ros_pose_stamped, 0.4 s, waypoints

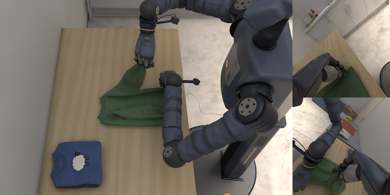R 426 -68 261, -1 0 -100, 0 100 0, 0, tips 14 37 125, 19 53 126, 6 51 127, -13 47 122, -28 49 109. L 316 -128 26, 0 -1 -100, -11 99 -1, 0, tips 16 -43 126, 22 -56 127, 2 -47 126, -13 -47 121, -28 -49 109. Base. Camera 407 781 1327, 1 -54 -84, -100 -9 4
right_pose: {position: {x: 0.4257, y: -0.0677, z: 0.2612}, orientation: {x: 0.000, y: -1.000, z: 0.001, w: 0.003}}
right_gripper: {position: 0.0000}
right_thumb: {thumb_x: 0.0142, thumb_y: 0.0369, thumb_z: 0.1253}
right_index: {index_x: 0.0189, index_y: 0.0526, index_z: 0.1257}
right_middle: {middle_x: 0.0056, middle_y: 0.0510, middle_z: 0.1269}
right_ring: {ring_x: -0.0130, ring_y: 0.0474, ring_z: 0.1220}
right_little: {little_x: -0.0280, little_y: 0.0486, little_z: 0.1094}
left_pose: {position: {x: 0.3158, y: -0.1283, z: 0.0257}, orientation: {x: -0.056, y: 0.998, z: -0.004, w: 0.001}}
left_gripper: {position: 0.0000}
left_thumb: {thumb_x: 0.0160, thumb_y: -0.0434, thumb_z: 0.1255}
left_index: {index_x: 0.0222, index_y: -0.0563, index_z: 0.1271}
left_middle: {middle_x: 0.0021, middle_y: -0.0471, middle_z: 0.1260}
left_ring: {ring_x: -0.0127, ring_y: -0.0471, ring_z: 0.1211}
left_little: {little_x: -0.0279, little_y: -0.0494, little_z: 0.1095}
base: {forward: 0.0000, left: 0.0000, turn_left: 0.000}

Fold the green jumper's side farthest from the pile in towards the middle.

right_pose: {position: {x: 0.4218, y: -0.0503, z: 0.2583}, orientation: {x: -0.033, y: -0.999, z: 0.002, w: 0.003}}
right_thumb: {thumb_x: 0.0183, thumb_y: 0.0672, thumb_z: 0.1123}
right_index: {index_x: 0.0193, index_y: 0.0371, index_z: 0.1197}
right_middle: {middle_x: 0.0051, middle_y: 0.0399, middle_z: 0.1212}
right_ring: {ring_x: -0.0129, ring_y: 0.0476, ring_z: 0.1219}
right_little: {little_x: -0.0279, little_y: 0.0494, little_z: 0.1094}
left_pose: {position: {x: 0.3142, y: -0.1164, z: 0.0361}, orientation: {x: -0.056, y: 0.996, z: -0.071, w: 0.003}}
left_thumb: {thumb_x: 0.0178, thumb_y: -0.0744, thumb_z: 0.1121}
left_index: {index_x: 0.0197, index_y: -0.0371, index_z: 0.1195}
left_middle: {middle_x: 0.0045, middle_y: -0.0392, middle_z: 0.1217}
left_ring: {ring_x: -0.0127, ring_y: -0.0475, ring_z: 0.1211}
left_little: {little_x: -0.0277, little_y: -0.0497, little_z: 0.1094}
